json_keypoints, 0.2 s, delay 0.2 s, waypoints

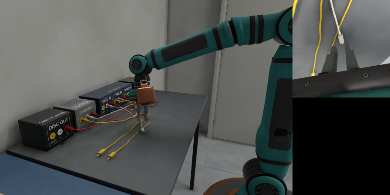R 571 9 865, -9 24 -97, -93 -36 0, 18. Camera 361 769 1198, 24 -93 -29, -97 -25 1
{"arm": {"points": [582.0, -20.0, 980.5, 588.6, 16.0, 864.7, 553.4, 2.4, 864.6]}}

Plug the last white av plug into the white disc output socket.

{"arm": {"points": [576.2, -3.2, 951.1, 586.0, 24.2, 833.1, 550.8, 10.5, 833.1]}}
